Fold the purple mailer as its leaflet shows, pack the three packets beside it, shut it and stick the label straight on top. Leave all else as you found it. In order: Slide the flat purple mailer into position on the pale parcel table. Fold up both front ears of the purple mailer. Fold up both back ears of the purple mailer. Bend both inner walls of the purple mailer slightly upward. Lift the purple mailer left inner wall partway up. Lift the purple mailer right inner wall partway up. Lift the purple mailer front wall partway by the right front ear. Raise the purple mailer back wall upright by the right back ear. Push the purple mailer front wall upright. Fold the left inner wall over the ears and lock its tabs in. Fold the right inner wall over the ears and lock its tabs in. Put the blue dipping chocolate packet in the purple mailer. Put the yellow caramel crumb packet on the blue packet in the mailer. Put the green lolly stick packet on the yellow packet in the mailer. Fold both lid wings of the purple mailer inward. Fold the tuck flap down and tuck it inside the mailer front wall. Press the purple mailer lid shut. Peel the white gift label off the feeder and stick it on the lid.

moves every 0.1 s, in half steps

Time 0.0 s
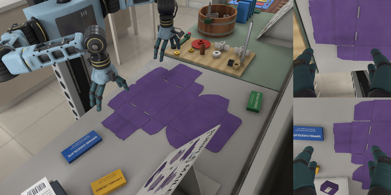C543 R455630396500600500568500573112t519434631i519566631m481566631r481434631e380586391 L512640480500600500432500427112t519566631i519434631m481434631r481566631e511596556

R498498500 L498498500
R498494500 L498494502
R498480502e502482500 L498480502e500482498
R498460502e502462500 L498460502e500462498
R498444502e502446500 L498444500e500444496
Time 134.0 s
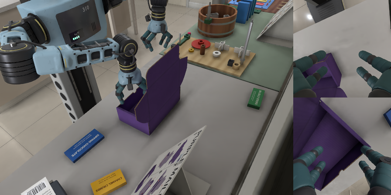C543 R473643406501600500401501483075t519454631i519545631m481545631r481454631e408575371 L499631476488599492583514553060t519538620i519462620m481462620r481538620e509576557

R434496471500430502500e438514470
R448498476500448502500e448576472
R464498480500468502500e462590480 Le502500498
Re476572488
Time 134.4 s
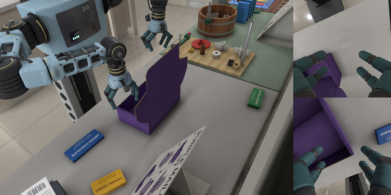C543 R465643403500600500410500456075t519454631i519546631m481546631r481454631e398582366 L499631476488599492583514553060t519538620i519462620m481462620r481538620e509576557

hold
hold
hold
hold
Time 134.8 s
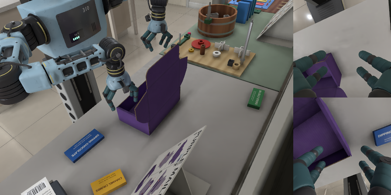C543 R464643402500600500411500455076t519454631i519546631m481546631r481454631e397586365 L499631476488599492583514553060t519538620i519462620m481462620r481538620e509577557

hold
hold
hold
R498500500
R496500500
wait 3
R466498482500526500500
R434498463500552500500
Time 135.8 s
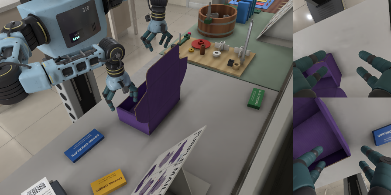C543 R463643401500600500410500457076t519454631i519546631m481546631r481454631e396586365 L499631476488599492583514553060t519538620i519462620m481462620r481538620e509577557

R402496443500576500500
R381496433500584500500
R375496427500586500500
R375496425500588502500
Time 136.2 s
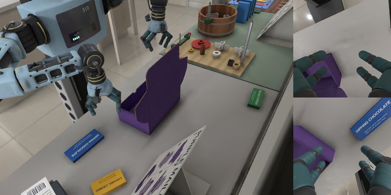C543 R447643391501600500400501498076t519454631i519546631m481546631r481454631e376587362 L499631476488599492583514553060t519538620i519462620m481462620r481538620e509577557

R387498423500588502500
R401504423500588502500
R419532425498588502500
R435560431498582502500
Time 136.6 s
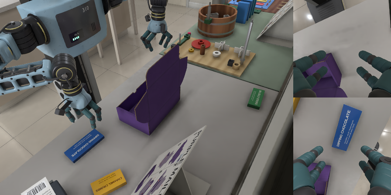C543 R431643379501600500411501545076t519454631i519546631m481546631r481454631e355587366 L499631476488599492583514553060t519538620i519462620m481462620r481538620e509577557

R458558450498560502500
R476538472
hold
R496504500500504500500
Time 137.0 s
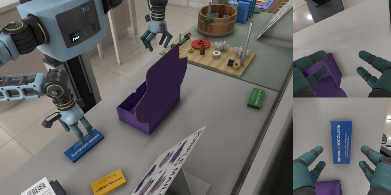C543 R426651373500600500425500566076t519454631i519546631m481546631r481454631e350588368 L499631476488599492583514553060t519538620i519462620m481462620r481538620e509577557

hold
hold
R500524498
R498548496
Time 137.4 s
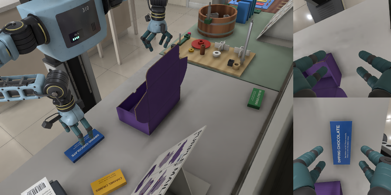C543 R426652373500600500426500567076t519454631i519546631m481546631r481454631e350588368 L499631476488599492584514553060t519538620i519462620m481462620r481538620e509577557

R498564496e512508496
R498566498e512508496
R498558500e512506496
R498552502
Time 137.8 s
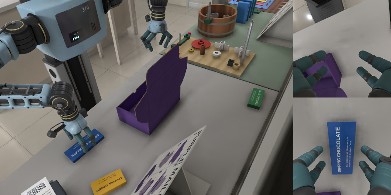C543 R426663372500600500425500567076t519454631i519546631m481546631r481454631e351589367 L499631476488599492583514553060t519538620i519462620m481462620r481538620e509577557

R498542502
R498534500
R498522502
R498512502
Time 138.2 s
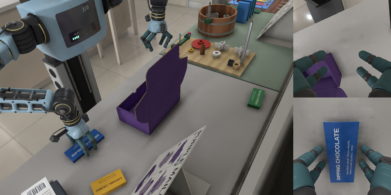C543 R425668372500600500425500567076t519454631i519546631m481546631r481454631e353590367 L499631476488599492583514553060t519538620i519462620m481462620r481538620e509576557

hold
hold
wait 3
Rt500512500i500489500m500489500r500511500
hold
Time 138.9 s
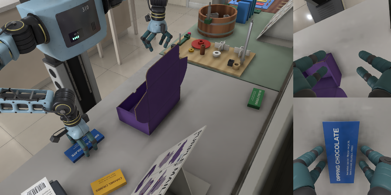C543 R425669372500600500425500567071t519457631i519544631m481544632r481456631e353590367 L499631476488599492583514553060t519538620i519462620m481462620r481538620e509576557

Rt500512500i500489500m500489500r500511500
Rt500501500i500500499m500500499r500500499
Rt500503499i500494499m500495499r500505499
Rt500507498i500487498m500488498r500511498
Rt500510498i500483498m500484498r500515498
hold
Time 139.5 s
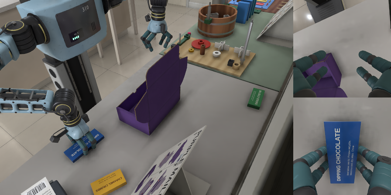C543 R426669372500600500425500567055t519465630i519536631m481536631r481464631e353590367 L499631476488599492583514553060t519538620i519462620m481462620r481538620e509576557

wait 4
R500498502
hold
hold
R500476500
R500452500
R500418500500498500500
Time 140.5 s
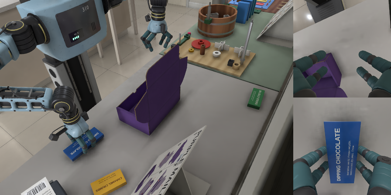C543 R426665372500600500426500567055t519465630i519536631m481536631r481464631e352590367 L499631476488599492583514553060t519538620i519462620m481462620r481538620e509576557

R498396502500496500500
R498384502
R502390504500494500500
R520416510
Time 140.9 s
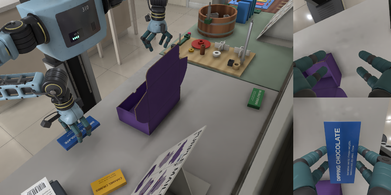C543 R426648372500600500424500565055t519465630i519536631m481536631r481464631e349587368 L499631476488599492583514553060t519538620i519462620m481462620r481538620e509576557

R544446518500494502500
R578470529e590494469
R608482539500496502500e624496467
R634486553500496500500e650496473
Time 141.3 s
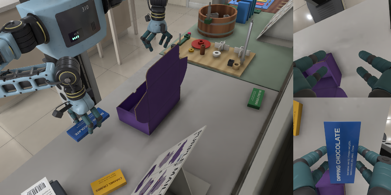C543 R438642376499600500422499563055t519465630i519536631m481536631r481464631e361586364 L499631476489599493584514553060t519538620i519462620m481462620r481538620e509576557

R649488565500496500500e666498485
R657490577500496498500e674498501
R657492585500496498500e676496519
R645494593500496496500
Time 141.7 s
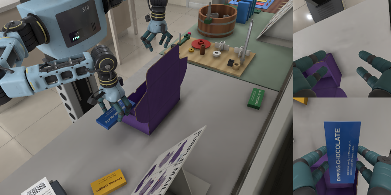C543 R463641388498600500421499561055t519465630i519536631m481536631r481464631e387585363 L499631476489599493584514553060t519538620i519462620m481462620r481538620e509576557

R631496599500496496500
R613502607500496496500
R601510611500496498500
R589516611500494498500
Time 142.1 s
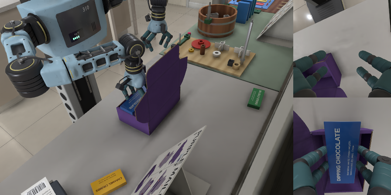C543 R479641402499600500420499560055t519465630i519536631m481536631r481464631e410586371 L499631476488599492584514553060t519538620i519462620m481462620r481538620e509576557

R579518603
R555514574e564504549
R528508542
hold
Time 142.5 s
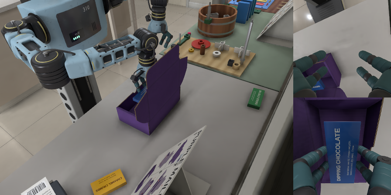C543 R490644415499600500419499558055t519465630i519536631m481536631r481464631e423587380 L500631476488599492583514553060t519538620i519462620m481462620r481538620e509577557

hold
R496498500500500498500
R498498500
R498516500
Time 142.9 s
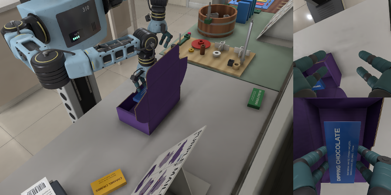C543 R490644416500600500419500558055t519465630i519536631m481536631r481464631e423587380 L499631476488599492583514553060t519538620i519462620m481462620r481538620e509577557

R500550498
R500584498
R500604498
R500600498
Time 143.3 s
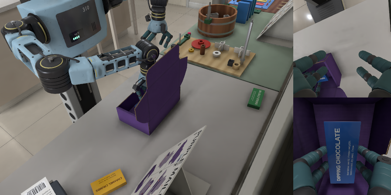C543 R491657415499600500419500558055t519465630i519536631m481536631r481464631e423592380 L499631476488599492583514553060t519538620i519462620m481462620r481538620e509577557

R498580500
R498558500
R496540500
R498526500
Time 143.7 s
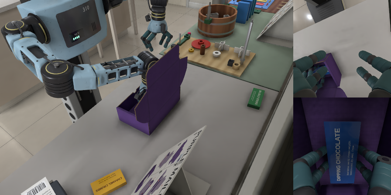C543 R491667415499600500419500558055t519465630i519536631m481536631r481464631e423597382 L499631476488599492583514553060t519538620i519462620m481462620r481538620e509577557

hold
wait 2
R496498500
hold
Rt500507500i500489499m500490499r500511499
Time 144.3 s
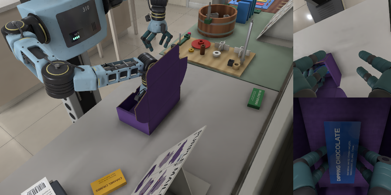C543 R491668415500600500419500558055t519465630i519536631m481536631r481464631e423598382 L499631476488599492583514553060t519538620i519462620m481462620r481538620e509577557

Rt500502500i500496500m500496500r500504500
Rt500499500i500501500m500501500r500499500
Rt500497500i500503500m500503500r500497500
Rt500495500i500505500m500505500r500495500
Rt500492500i500508500m500508500r500492500
Rt500494500i500505500m500505500r500494500
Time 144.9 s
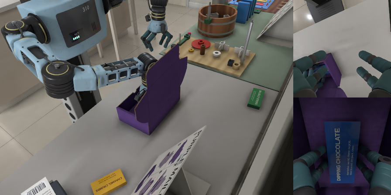C543 R491668415500600500419500558067t519459631i519542631m481541631r481459631e423598382 L499631476488599492583514553060t519538620i519462620m481462620r481538620e509577557

hold
R498498500r500499500
R498492500
R498480500
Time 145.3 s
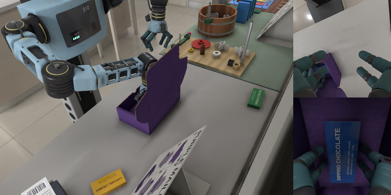C543 R491667415500600500419500558072t519456631i519544631m481544631r481456631e423598382 L499631476488599492583514553060t519538620i519462620m481462620r481538620e509577557

R498452500e500472494
R498420498
R498390498500502500500
R494378498
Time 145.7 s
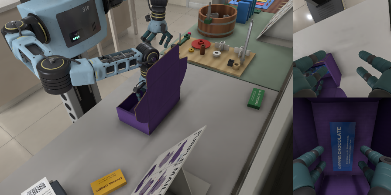C543 R491655415500600500419500559072t519456631i519544631m481544631r481456631e423593381 L499631476488599492583514553060t519538620i519462620m481462620r481538620e509577557

R486394486500506500500
R474422470500512500500
R456448442500516500500
R437462416500518500500e430480449
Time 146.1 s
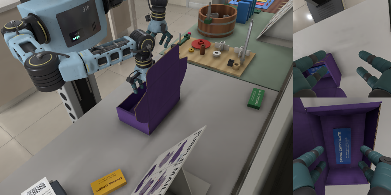C543 R487642410500600499423501563072t519456631i519544631m481544631r481456631e419587377 L499631476488599492583514553060t519538620i519462620m481462620r481538620e509577557

R419470389500518502500e404482439
R405476371500518502500e386486439
R395480357500518502500e374490445
R389484351500518502500e364496453
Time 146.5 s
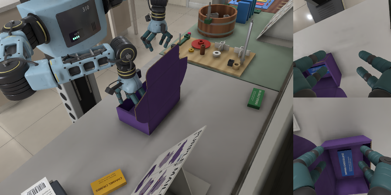C543 R475639393500600500428501570072t519456631i519544631m481544631r481456631e402585367 L499631476488599492583514553060t519538620i519462620m481462620r481538620e509576557

R389488351500518502500e366498465
R395492355500518502500e378496479
R409496359500518502500
R427500359500518502500
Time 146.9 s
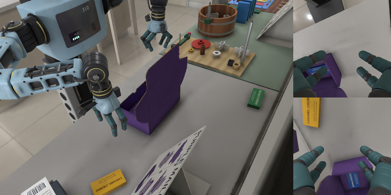C543 R459637369500600500436500577072t519456631i519544631m481544631r481456631e382584362 L499631476488599492583514553060t519538620i519462620m481462620r481538620e509577557

R453504346498518500500
R477508334498518500500
R495516342498518500500
R505526364498520502500
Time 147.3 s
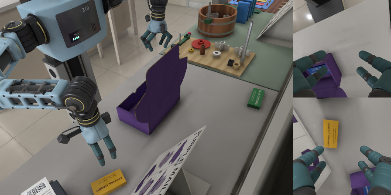C543 R454639342500600501444499583072t519456631i519544631m481544631r481456631e379585362 L499631476488599492583514553060t519538620i519462620m481462620r481538620e509577557

R507558410498520500500
R504582450496518500500
R500576480496512500500
hold
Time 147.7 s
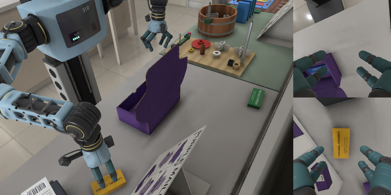C543 R454649333499600500452499588072t519456631i519544631m481544631r481456631e384589363 L499631476488599492583514553060t519538620i519462620m481462620r481538620e509577557

hold
hold
hold
hold
R500524500t500501500e506504502
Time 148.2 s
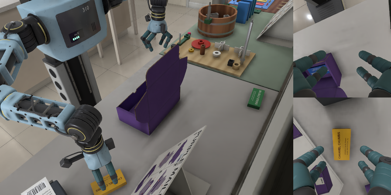C543 R454651333500600500453500588072t519456631i519544631m481544631r481456631e384590363 L499631476488599492583514553060t519538620i519462620m481462620r481538620e509577557

R500548500e512508502
R500566500e512518504
R500566500
R498558500
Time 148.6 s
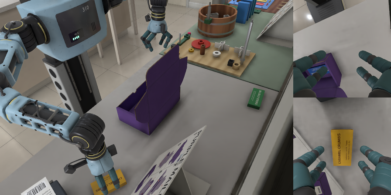C543 R455659333499600500453500588072t519456631i519544631m481544631r481456631e385592363 L499631476488599492583514553060t519538620i519462620m481462620r481538620e509576557

R498550500
R498544502
R498536502
R498524502
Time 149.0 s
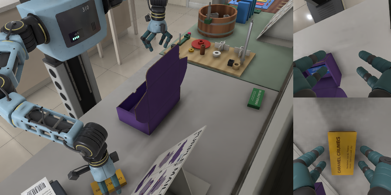C543 R454667333499600500453500588072t519456631i519544631m481544631r481456631e387595364 L499631476488599492583514553060t519538620i519462620m481462620r481538620e509576557

hold
hold
R498500502
hold
hold
